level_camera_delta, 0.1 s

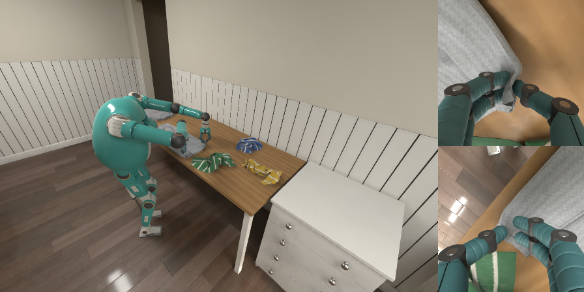R -245 809 1216, 1 100 -2, -1 2 100, 7, tips 0 -13 143, 12 10 147, -12 12 147. L -83 813 1387, 0 100 -1, 100 0 1, 0, tips 0 8 143, 12 -8 144, -12 -8 144. Base. Camera 1666, 2 52 85, 100 -5 0

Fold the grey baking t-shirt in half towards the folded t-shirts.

R500502499498501500519t500490501i500510501m500509500 L500500500t500476485i500518491m500518491 B500500500
